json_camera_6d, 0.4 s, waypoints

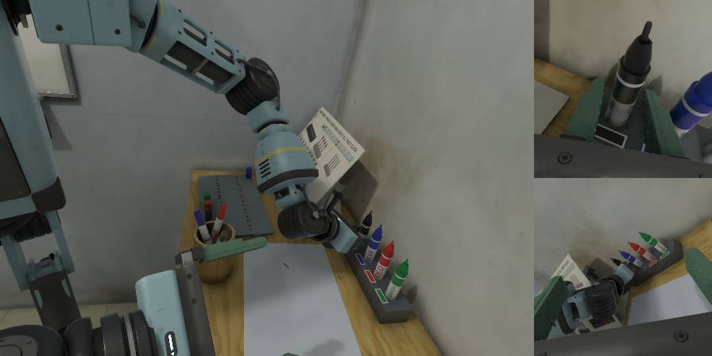R 2 130 299, 83 -9 55, 27 93 -26, 110. L 233 139 689, 80 25 55, 38 49 -78, 34. Base. Camera 503, 11 -87 -49
{"right": {"position": [0.002, 0.130, 0.299], "rotation": [0.483, -0.365, -0.796, 0.269, 0.927, -0.262], "gripper": 0.110}, "left": {"position": [0.233, 0.139, 0.689], "rotation": [0.467, -0.833, -0.297, 0.380, 0.492, -0.783], "gripper": 0.034}, "base": [0.000, 0.000, 0.000]}

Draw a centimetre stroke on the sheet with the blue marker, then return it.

{"right": {"position": [0.002, 0.130, 0.299], "rotation": [0.483, -0.365, -0.796, 0.269, 0.927, -0.262], "gripper": 0.110}, "left": {"position": [0.207, 0.133, 0.666], "rotation": [0.471, -0.818, -0.330, 0.298, 0.500, -0.814], "gripper": 0.034}, "base": [0.000, 0.000, 0.000]}
